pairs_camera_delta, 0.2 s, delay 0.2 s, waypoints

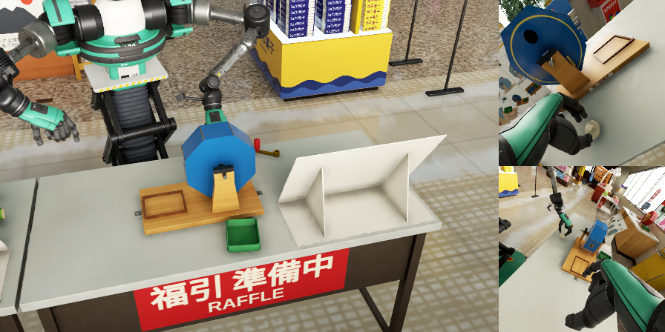R -512 -70 1322, -1 71 71, 99 -11 12, 54, tips 15 0 124, 15 94 125, 6 43 74, -10 41 66, -21 39 60. L -120 -52 1663, 1 83 56, -24 -54 80, 29, tips 15 -25 125, 23 -69 125, 6 -68 125, -10 -40 66, -21 -39 60. Base. Camera 951, -1 -82 -57

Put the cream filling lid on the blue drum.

R: position x=+0 y=+0 z=+0 rotation rx=+0.0 ry=-0.3 rz=+0.2 grip=+1 thumb thumb_x=+0 thumb_y=+0 thumb_z=+0 index index_x=+0 index_y=+0 index_z=+0 middle middle_x=+0 middle_y=+0 middle_z=+0 ring ring_x=+0 ring_y=+0 ring_z=-1 little little_x=+0 little_y=+0 little_z=-1 | L: position x=+1 y=+8 z=+6 rotation rx=+0.4 ry=-0.4 rz=-0.4 thumb thumb_x=+0 thumb_y=+0 thumb_z=+0 index index_x=+0 index_y=+0 index_z=+0 middle middle_x=+0 middle_y=+0 middle_z=+0 ring ring_x=+0 ring_y=+0 ring_z=+0 little little_x=+0 little_y=+0 little_z=+0 | base forward=+0 left=+0 turn_left=+0.0
